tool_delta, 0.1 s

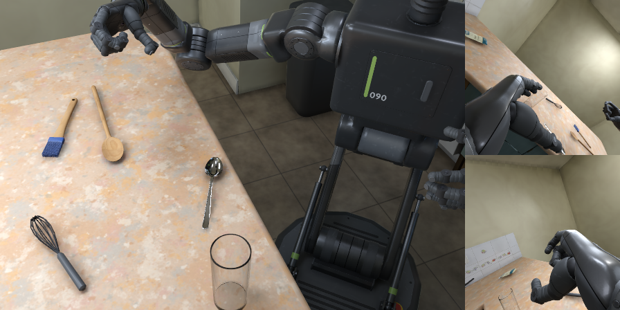R -165 449 695, 48 31 -82, -67 -47 -57, 32, tips 15 13 114, 16 78 110, 7 44 74, -10 40 66, -22 39 59. L 317 499 496, -87 14 47, 48 2 88, 96, tips 15 12 123, 21 -106 124, 4 -106 125, -13 -107 122, -28 -104 102. Camera 773, 0 71 70, 100 -1 0

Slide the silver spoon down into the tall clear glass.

R503496520513499484496t500500495i500501499m500500501r500501500l501500500 L500500500500500500500
